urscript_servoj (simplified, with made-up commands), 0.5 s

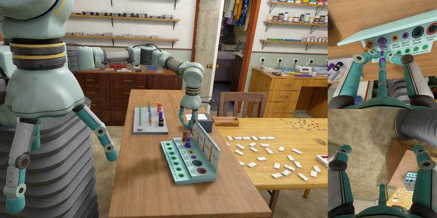R joints -18 125 32 113 -88 103 95, 379 -359 381, 0 0 -100, 0 100 0, 142, tips 0 -82 147, 71 41 147, -71 41 147. L joints 93 46 -101 84 -117 97 -45, 559 314 147, 1 0 -100, 60 -80 0, 7, tips 0 11 146, 11 -5 146, -10 -5 146. Torso joints 475. Base. Camera 579 -617 592, -14 92 -37, 98 17 4
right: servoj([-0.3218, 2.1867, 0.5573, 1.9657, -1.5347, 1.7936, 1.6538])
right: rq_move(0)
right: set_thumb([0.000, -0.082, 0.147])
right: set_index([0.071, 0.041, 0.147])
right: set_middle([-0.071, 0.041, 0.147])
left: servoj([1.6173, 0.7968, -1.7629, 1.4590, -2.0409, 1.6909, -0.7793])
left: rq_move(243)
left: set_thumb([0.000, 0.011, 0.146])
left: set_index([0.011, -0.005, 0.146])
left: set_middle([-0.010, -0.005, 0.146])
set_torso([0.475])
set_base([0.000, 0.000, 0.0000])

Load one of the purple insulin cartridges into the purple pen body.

right: servoj([-0.3226, 2.1871, 0.5575, 1.9650, -1.5345, 1.7934, 1.6537])
left: servoj([1.5985, 0.7938, -1.7617, 1.4517, -2.0434, 1.6733, -0.7742])
left: rq_move(255)
left: set_thumb([0.000, 0.004, 0.142])
left: set_index([0.001, 0.000, 0.141])
left: set_middle([0.000, 0.000, 0.141])
set_base([0.000, 0.000, -0.0001])
